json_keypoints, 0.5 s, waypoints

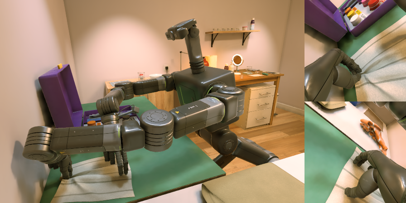R 499 186 26, 0 3 -100, -1 100 3, 70, tips 15 4 124, 24 89 126, 6 89 125, -10 40 66, -21 39 60. L 686 163 18, 0 -4 -100, -1 100 -4, 0, tips 16 -38 123, 24 -50 126, 7 -49 124, -10 -43 56, -22 -42 51. Base. Camera 541 753 440, -27 -91 -31, -95 30 -4
{"right": {"points": [499.7, 182.0, 146.4, 499.5, 141.2, 24.9, 498.9, 230.9, 28.0], "thumb": [14.8, 4.2, 124.0], "index": [23.7, 88.7, 125.5], "middle": [6.3, 89.1, 125.2], "ring": [-10.4, 40.2, 66.0], "little": [-21.4, 39.1, 59.7]}, "left": {"points": [685.8, 167.8, 137.4, 685.5, 172.9, 17.1, 685.7, 152.9, 17.9], "thumb": [15.8, -37.8, 123.3], "index": [23.8, -49.9, 125.5], "middle": [7.1, -49.0, 124.5], "ring": [-10.1, -42.9, 55.7], "little": [-21.9, -41.7, 50.8]}, "base": [0.0, 0.0, 0.000]}

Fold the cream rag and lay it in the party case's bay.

{"right": {"points": [502.9, 186.6, 147.3, 502.7, 145.6, 25.8, 502.1, 235.9, 28.9], "thumb": [14.9, 4.3, 124.0], "index": [23.7, 89.0, 125.5], "middle": [6.3, 89.3, 125.2], "ring": [-10.4, 40.3, 65.3], "little": [-21.2, 39.1, 59.8]}, "left": {"points": [686.1, 168.7, 134.2, 685.7, 174.1, 13.9, 685.9, 154.1, 14.7], "thumb": [17.9, -58.8, 115.4], "index": [19.4, -36.7, 119.5], "middle": [5.1, -39.0, 119.5], "ring": [-10.3, -43.1, 55.6], "little": [-21.5, -41.7, 50.7]}, "base": [-0.1, 0.0, 0.000]}
